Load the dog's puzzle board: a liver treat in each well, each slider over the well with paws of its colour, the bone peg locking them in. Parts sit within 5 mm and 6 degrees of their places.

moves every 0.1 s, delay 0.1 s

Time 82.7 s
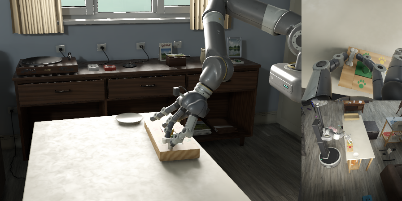C517 R515624525445581479463498593022t500477676i530623659m500522678r470625657e569514620

Rt500504500m500496500
Rt500504500m500496500
Rt500504500m500496500
Rt500504500m500496500
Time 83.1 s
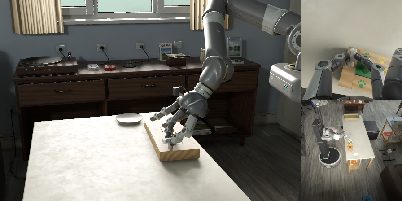C517 R515624525445581479463498593013t500481676i530623659m500518678r470625657e569514620

Rt500501500m500497499r500499501
Rt500503498i500498501m500493497r500494505
Ri500494505r500493506
Rt500505498i500493506m500492497r500492506
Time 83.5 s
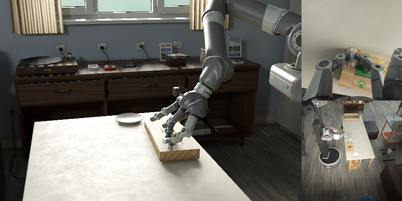C517 R515624525445581479463498593011t500482675i530618663m500516678r470620660e569514620

Ri500495504m500493498r500492506
Ri500497502r500492506
Ri500497502r500492505
R500498500r500492505
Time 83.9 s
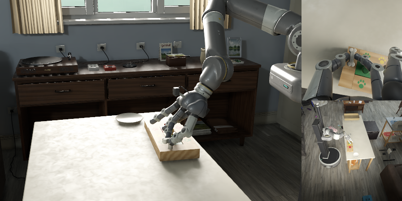C517 R515624525445581479463498593010t500483675i530612668m500516678r470611667e569514620

R500488500i500497502r500492505
R500478502i500497502r500493504
R500470510i500497502m500492497r500494503e522469504
R499466520500501500500e533465509
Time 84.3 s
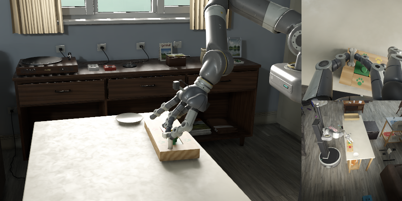C517 R515615527445581480463498593010t500483675i530609669m500516678r470602673e574504620

R499471534e542468515
R499480543500501500500e547475519
R498488548e546482519
R497494550500501500500e543487516
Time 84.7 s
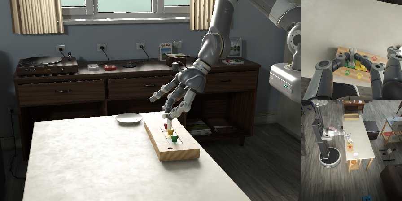C517 R515606544444581480464498593010t500483675i530608670m500516678r470600673e593492627

R497498551e539491514
R498503550500502500500e534495512
R498508550e528499511
R498514547e521505511
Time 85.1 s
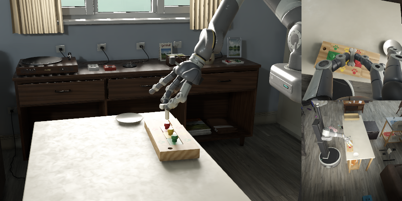C517 R514606564444581482466498594010t500483675i530608670m500516678r470600673e606490632

R498522539500501499500e513515516
R499527530e506525518
R500526517500501500500e501528517
R500520506e498525513
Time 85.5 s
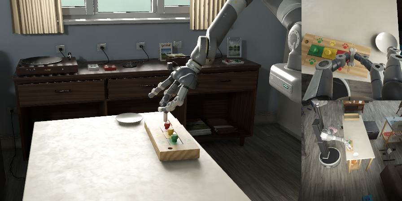C517 R513617580444581481467499594010t500483675i530608670m500516678r470600673e612499640

R500510500501501500500
R500503500
hold
hold
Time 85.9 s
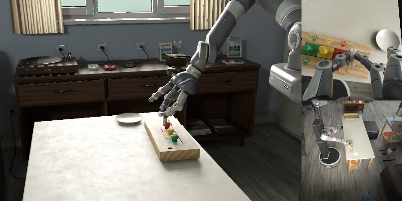C517 R513620580444581483468498595010t500483675i530608670m500516678r470600673e612503642

R500503498500503500500
R500505497500506500500
R500507498500505500500
R500507500
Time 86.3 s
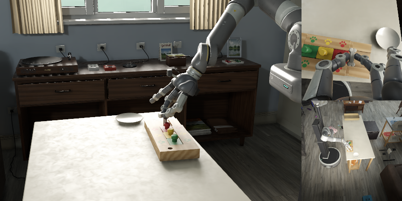C517 R513622580443581486473498596010t500483675i530608670m500516678r470600673e611508644

R500505500
hold
hold
hold
R500503500
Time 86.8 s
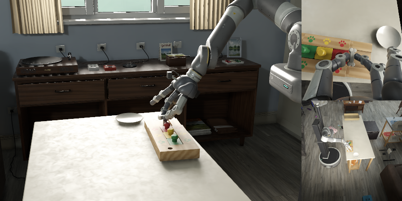C517 R513623580443581486473498596010t500483675i530608670m500516678r470600673e610509644

R500507500
R500508500
R500506500
hold
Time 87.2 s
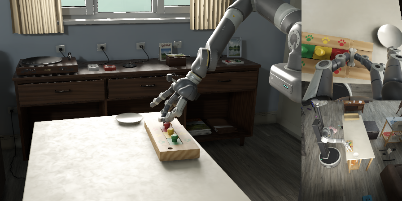C517 R513626580443581486473498596010t500483675i530608670m500516678r470600673e610512645

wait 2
Rt500502500m500496499
R500500501t500501500m500499500
Rt500499500m500502500
Rt500497500m500503500
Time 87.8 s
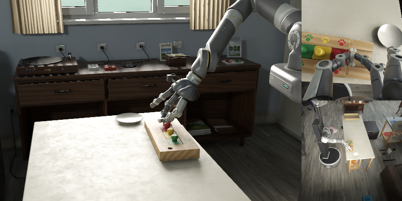C517 R513626580443581486473498596012t500482676i530608670m500517678r470600673e610512645

hold
hold
R500496500e503499501
R500491500
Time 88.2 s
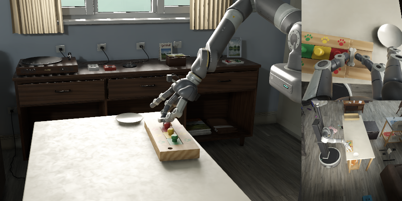C517 R513626580443581486473498596016t500480676i530608670m500519678r470600673e610512646

R500484500t500499500i500506496r500509495
R500479499i500511492m500501500r500514491
R500478499t500498500r500515490
R500480500i500509492r500512492
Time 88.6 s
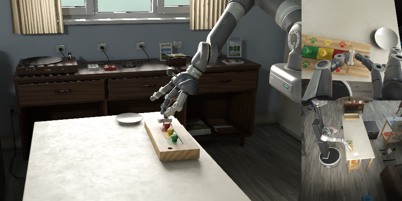C517 R513619580443581486474498596018t500479676i530616665m500520678r470610667e611505643

R500489501i500505495r500508494
R500497500i500505496r500507495
Ri500506494r500506495
hold
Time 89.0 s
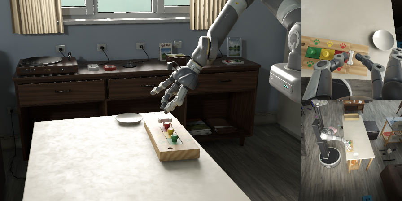C517 R513615580443581486473498596019t500478676i530619662m500520678r470622659e613498639

R499498500t500496500m500504500
R496490499499500502500t500487500i500503497m500513500e506499501
R493480498498500504500t500480500i500503497m500520500e512497502
R492470498497500507500t500479500i500503497m500521500
